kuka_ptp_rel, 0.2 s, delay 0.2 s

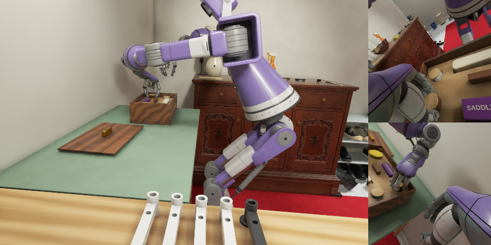R joints 68 109 -42 128 104 -41 -5, 400 -340 956, 0 1 -100, 88 47 0, 26, tips 15 26 124, 24 67 125, 6 68 125, -10 40 66. L joints 110 -8 -88 47 121 -86 -99, 463 -155 853, -2 -9 -100, 86 50 -7, 27, tips 14 -26 124, 24 -69 125, 7 -67 125, -10 -43 56. Torso joints 363. Base. Camera 169 1154 1072, 8 -96 -27, -99 -9 4

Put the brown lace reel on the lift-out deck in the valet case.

R: GRIP(26.0)
L: PTP_REL {A1 0.39, A2 -2.10, A3 -0.76, A4 -2.84, A5 -0.50, A6 -1.38, A7 0.48}
L: GRIP(12.9)
L: SET_thumb({thumb_x 0.5, thumb_y -6.4, thumb_z -1.1})
L: SET_index({index_x -0.4, index_y 2.9, index_z -0.9})
L: SET_middle({middle_x 0.0, middle_y 2.0, middle_z -0.3})
